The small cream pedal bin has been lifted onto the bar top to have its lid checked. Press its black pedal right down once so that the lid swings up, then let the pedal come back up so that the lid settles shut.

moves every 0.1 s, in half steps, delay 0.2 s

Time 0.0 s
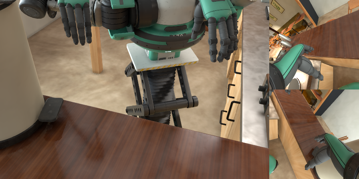C538 R465576417500600500525500403096t515488623i521606624m504606625r487607622l472604602e408579487 L543575394500600500475500597096t515512623i521394624m504394625r487393622l472396602e613536455

hold
Lt507496501i500497499m500499500
Lt537474501i501491496m500491499r500496499
Lt558443487i503475486m500478495r499487495l497496497
Lt550418467i505470479m500461483r497472485l494491493
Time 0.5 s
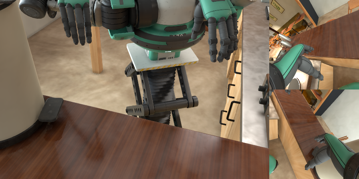C538 R465576417500600500525500403096t515488623i521606624m504606625r487607622l472604602e408579487 L543575394500600500475500597096t520509624i521393624m504393625r487393622l472396602e613536455

Lt510412453i505472478m500465479r496470480l490484486
Lt485439464i503484485r496479484l491484485
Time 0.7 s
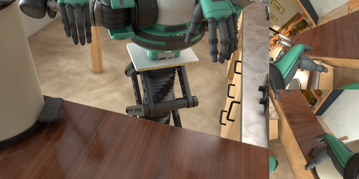C538 R465576417500600500525500403096t515488623i521606624m504606625r487607622l472604602e408579487 L543575394500600500475500597082t565475619i523379617m504377623r487384619l471395602e613536455

Li501495495m501491491r498491492l494492492
Lt488491496i498503503m500498499
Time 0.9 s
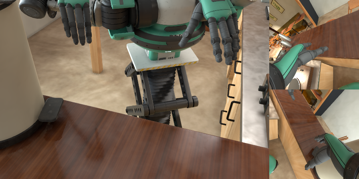C538 R465576417500600500525500403096t515488623i521606624m504606625r487607622l472604602e408579487 L543575394500600500475500597044t576416585i526362603m504352608r484363605l465386595e613536455

Lt495506506i493527521m500520515r500511509l499501501
Lt492521512i491559528m499575520r502551521l502523512
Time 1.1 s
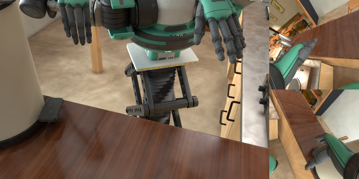C538 R465576417500600500525500403096t515488623i521606624m504606625r487607622l472604602e408579487 L543575394500600500475500597032t561400576i527359600m504347603r483358600l461381591e613536455

Lt483535511i493579519m501602485r506590499l511562506
Lt471544500i497561506m503580455r507585459l515575477
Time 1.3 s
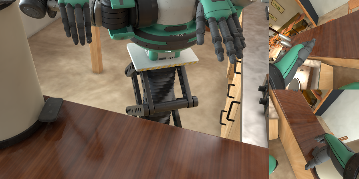C538 R465576417500600500525500403096t515488623i521606624m504606625r487607622l472604602e408579487 L543575394500600500475500597020t557403581i522374614m504361614r483365607l461383592e613536455

Lt473534493m502534454r504549450l511551457
Lt482522495r502512468l507517464
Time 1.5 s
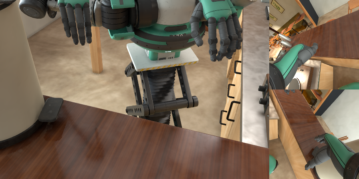C538 R465576417500600500525500403096t515488623i521606624m504606625r487607622l472604602e408579487 L543575394500600500475500597000t550418588i517415629m504422621r486412620l466410605e613536455

Lt491508496i500503499m500501494l503501485
Lt497502497r500500495l501500495
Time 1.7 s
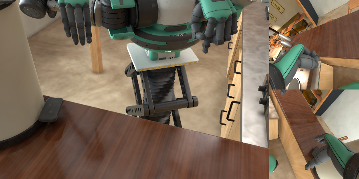C538 R465576417500600500525500403096t515488623i521606624m504606625r487607622l472604602e408579487 L543575394500600500475500597000t529449585i517445626m506456578r490460574l476461569e613536455

L494500500498502501500t497503498m500500499r500500496
L485504499497506503500t498503499i500504499
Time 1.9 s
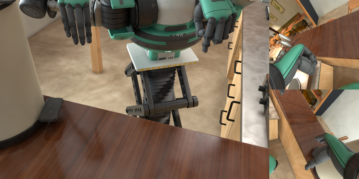C538 R465576417500600500525500403096t515488623i521606624m504606625r487607622l472604602e408579487 L543575394500600500475500597000t523453582i517447626m506456575r490460570l477461561e613536455

L468508499494514506500
L450512496491520510500
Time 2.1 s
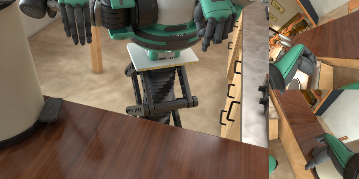C538 R465576417500600500525500403096t515488623i521606624m504606625r487607622l472604602e408579487 L542575394499600499476500597000t523454581i517448626m506456575r490460567l477461560e613536455

L437516497487524511500
L431518497486528514500
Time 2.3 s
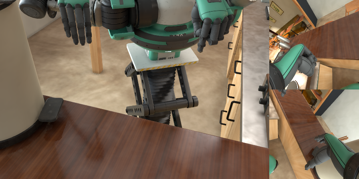C538 R465576417500600500525500403096t515488623i521606624m504606625r487607622l472604602e408579487 L538577394496600497482503598000t521456581i517451625m506456575r490460566l478461560e612538454

L429518497486528514500
L431516497484528516500
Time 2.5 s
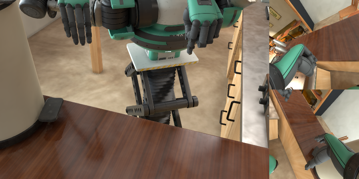C538 R465576417500600500525500403096t515488623i521606624m504606625r487607622l472604602e408579487 L530578393492599492491507599000t521456581i517452625m506456575r490460566l478461560e611539452

L433518496484528516500
L431518497486528514500
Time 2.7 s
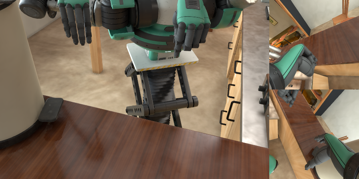C538 R465576417500600500525500403096t515488623i521606624m504606625r487607622l472604602e408579487 L524580392487599489499511599000t521456581i517452625m506456575r490460566l478461560e611540451

L431518497486528514500
L431518497486528514500e485518482
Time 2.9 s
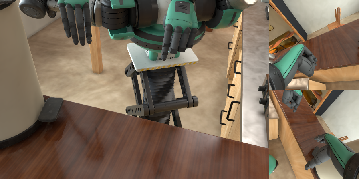C538 R465576417500600500525500403096t515488623i521606624m504606625r487607622l472604602e408579487 L517582392480597485508517598000t521456581i517452625m506456575r490460566l478461560e610542448

L433520496484528516500
L432520494484528516500
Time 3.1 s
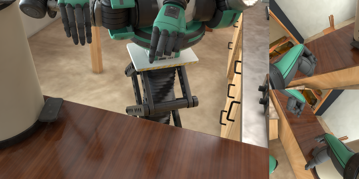C538 R465576417500600500525500403096t515488623i521606624m504606625r487607622l472604602e408579487 L509583391474595483518522596000t521456581i517452625m506456575r490460566l478461560e608544446

L432520494486528514500
L432522494486528514500
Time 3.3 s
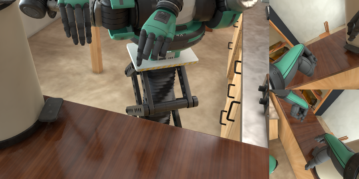C538 R465576417500600500525500403096t515488623i521606624m504606625r487607622l472604602e408579487 L501585391468593481526529592000t521456581i517452625m506456575r490460566l478461560e606546444

L432522494484528516500
L434522494484528516500
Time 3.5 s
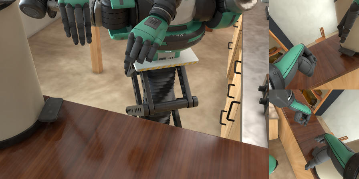C538 R465576417500600500525500403096t515488623i521606624m504606625r487607622l472604602e408579487 L493588390461590480534535587000t521456581i517452625m506456575r490460566l478461560e603550441

L435524495486528514500
L433526496486528514500
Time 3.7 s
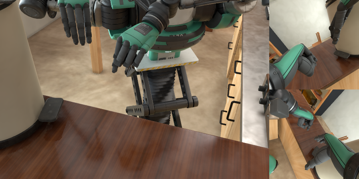C538 R465576417500600500525500403096t515488623i521606624m504606625r487607622l472604602e408579487 L484590389453586479543543579000t521456581i517452625m506456575r490460566l478461560e599556437

L432526494484528516500e467580472
L434526494484526516500e463584475
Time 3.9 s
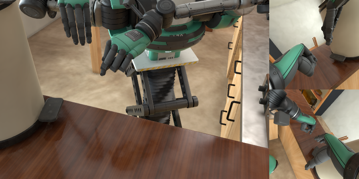C538 R465576417500600500525500403096t515488623i521606624m504606625r487607622l472604602e408579487 L478592389448583480547548574000t521456581i517452625m506456575r490460566l478461560e597559436

L436528493486524514500e455576482
L434530494488524513500e449572488
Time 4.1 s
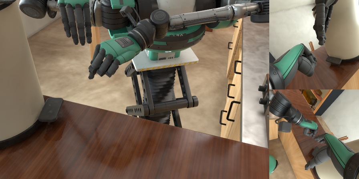C538 R465576417500600500525500403096t515488623i521606624m504606625r487607622l472604602e408579487 L469596389440578482553556564000t521456581i517452625m506456575r490460566l478461560e592570432

L439528494491516510500e449566495
L446526496e447554500
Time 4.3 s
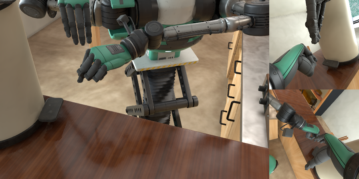C538 R465576417500600500525500403096t515488623i521606624m504606625r487607622l472604602e408579487 L462599388435575484556561556000t521456581i517452625m506456575r490460566l478461560e586577430

L459522498e458538502
L473514497e472522504
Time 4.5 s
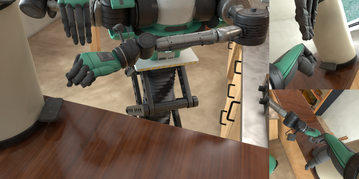C538 R465576417500600500525500403096t515488623i521606624m504606625r487607622l472604602e408579487 L456601388433573485557564552000t521456581i517452625m506456575r490460566l478461560e583580430

L489508498
hold
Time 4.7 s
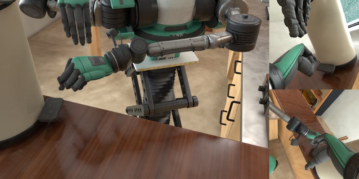C538 R464576417500600500525500403096t515488623i521606624m504606625r487607622l472604602e408579487 L451604387433572485557564551000t521456581i517452625m506456575r490460566l478461560e577585431

hold
hold
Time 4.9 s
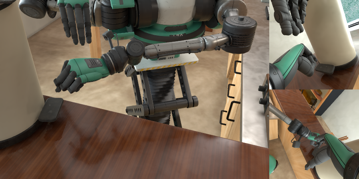C538 R464576417500600500525500403096t515488623i521606624m504606625r487607622l472604602e408579487 L450605387432572485557564551000t521456581i517452625m506456575r490460566l478461560e577585431

hold
L489510500
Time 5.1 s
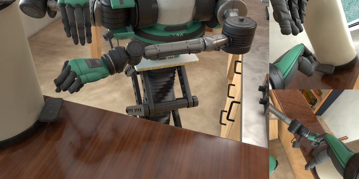C538 R465576417500600500525500403096t515488623i521606624m504606625r487607622l472604602e408579487 L450605387432572485557564551000t521456581i517452625m506456575r490460566l478461560e577586431

L478522499
L475532500
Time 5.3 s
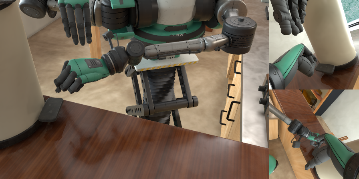C538 R465576417500600500525500403096t515488623i521606624m504606625r487607622l472604602e408579487 L449606387432572485557564552000t521456581i517452625m506456575r490460566l478461560e576586431

L477538500
L483538500e482544509
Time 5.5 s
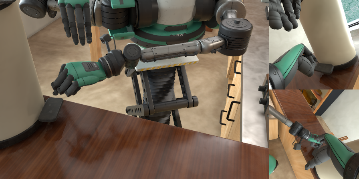C538 R465576417500600500525500403096t515488623i521606624m504606625r487607622l472604602e408579487 L446609387433572485557564552000t521456581i517452625m506456575r490460566l478461560e573589431

L493534498e489542506
L498528501
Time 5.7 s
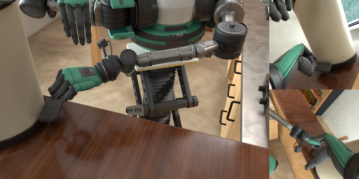C538 R464576417500600500525500403096t515488623i521606624m504606625r487607622l472604602e408579487 L444613387433572485557564551000t521456581i517452625m506456575r490460566l478461560e570593432

L500524500
L500524500
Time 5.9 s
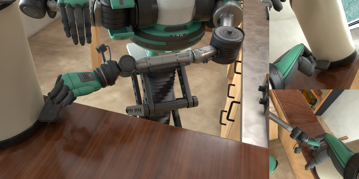C538 R465576417500600500525500403096t515488623i521606624m504606625r487607622l472604602e408579487 L444617387433572485557564552000t521456581i517452625m506456575r490460566l478461560e570597433

L501524502
L500526500500500500500e498530507
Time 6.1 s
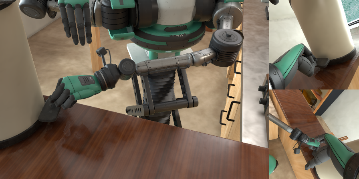C538 R465576417500600500525500403096t515488623i521606624m504606625r487607622l472604602e408579487 L444619387432572485557564551000t521456581i517451625m506456575r490460566l478461560e570599433

L499534498e497534510
L496542495i501505499
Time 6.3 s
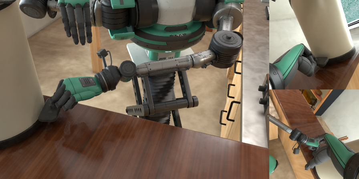C538 R465576418500600500526500403096t515488623i521606624m504606625r487607622l472604602e408579487 L444620387432571485556565551000t521456581i517448626m506456575r490460566l478461560e570601434

L495546493i501506498
R494502496 L494546494
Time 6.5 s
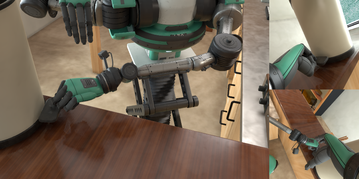C538 R465575418500600500525500403096t515488623i521606624m504606625r487607622l472604602e408579487 L445621388431571484556566551000t521456581i516446626m506456575r490460566l478461560e570604434

L493542492i501510497
L493534492i502512496
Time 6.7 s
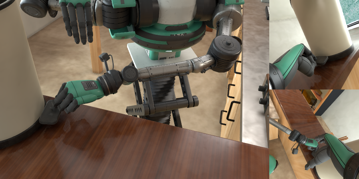C538 R465575418500600500525500403096t515488623i521606624m504606625r487607622l472604602e408579487 L445624388431571484556566551000t521456581i516445626m506456575r490460566l478461560e570606435

Li502512496
Li501509497
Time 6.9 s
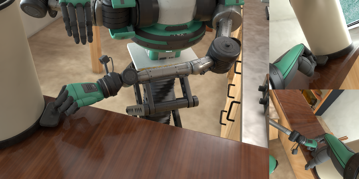C538 R465576418500600500525500403096t515488623i521606624m504606625r487607622l472604602e408579487 L445625388431571484556566551000t521456581i516446626m506456575r490460566l478461560e570606435

L497516497501500497500
L499512498i501508497
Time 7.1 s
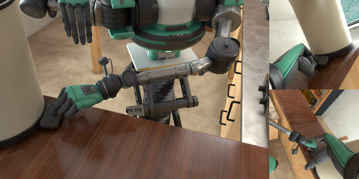C538 R465576418500600500525500403096t515488623i521606624m504606625r487607622l472604602e408579487 L444626387431571485556565551000t521456581i517449626m506456575r490460566l478461560e569606435

Li501508497
R497500499
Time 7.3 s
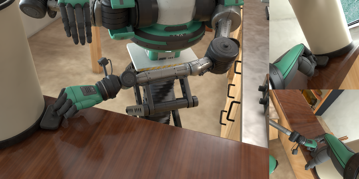C538 R465576417500600500525500403096t515488623i521606624m504606625r487607622l472604602e408579487 L444627387431571485556565551000t521456581i517449625m506456575r490460566l478461560e569606435

L499516496
L499522498i502509497
Li502510497
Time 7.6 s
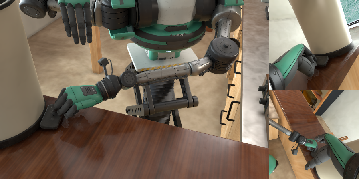C538 R465576417500600500525500403096t515488623i521606624m504606625r487607622l472604602e408579487 L444627387431571485556565551000t521456581i517449625m506456575r490460566l478461560e569606435

hold
Li501513495
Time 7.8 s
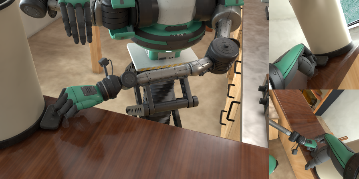C538 R465575418500600500526500403096t515488623i521606624m504606625r487607622l472604602e408579487 L444627387431571485556566551000t521456581i517448626m506456575r490460566l478461560e569607435

Li501513495
hold
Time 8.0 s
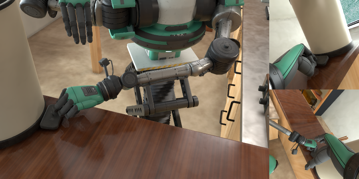C538 R465576418500600500525500403096t515488623i521606624m504606625r487607622l472604602e408579487 L444627387431571485556566551000t521456581i517448626m506456575r490460566l478461560e569607435

L498516494i502513495
L498510494i502514495
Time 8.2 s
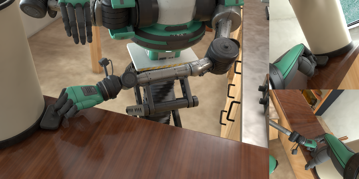C538 R465575418500600500525500403096t515488623i521606624m504606625r487607622l472604602e408579487 L444627387431571485556566551000t521456581i516448626m506456575r490460566l478461560e569607435

L499498496
L499488498i503515494
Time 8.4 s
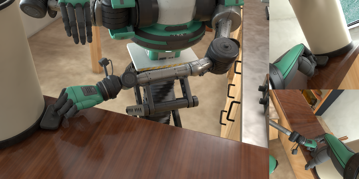C538 R465576418500600500525500403096t515488623i521606624m504606625r487607622l472604602e408579487 L444627387431571485556566551000t521456581i517449625m506456575r490460566l478461560e569607435

L500478500
L501470502i502509496
